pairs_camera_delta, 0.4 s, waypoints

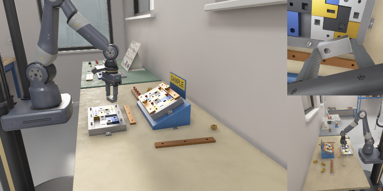R -163 3 1094, -4 95 31, -65 -26 72, 55. Base. Camera 457, -3 -95 -32

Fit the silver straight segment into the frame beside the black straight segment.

position x=-52 y=+41 z=-82 rotation rx=-1.9 ry=+18.8 rz=+7.6 grip=-10 | base forward=+0 left=+0 turn_left=+0.0
